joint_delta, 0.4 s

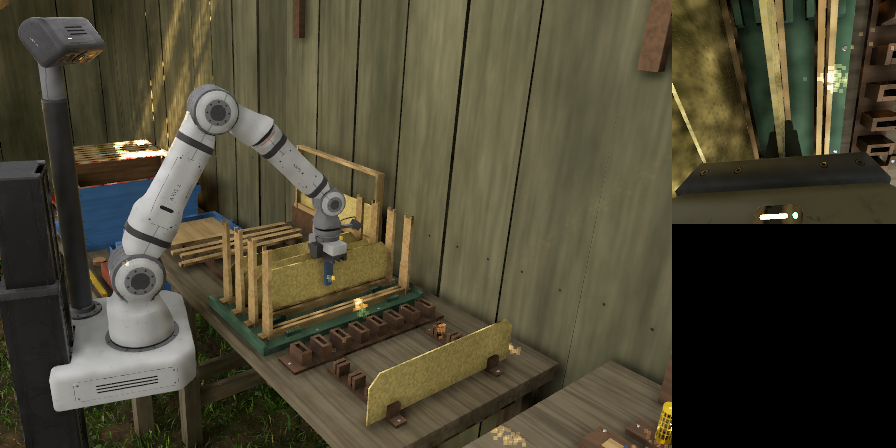R joints -5 22 113 0 44 -11, 531 43 84, 0 0 -100, 28 -96 0, 2. Torso joints 400. Base. Camera 65 -1247 748, 33 88 -34, 94 -34 3

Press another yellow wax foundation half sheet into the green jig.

R500510504500486500498 B500500500
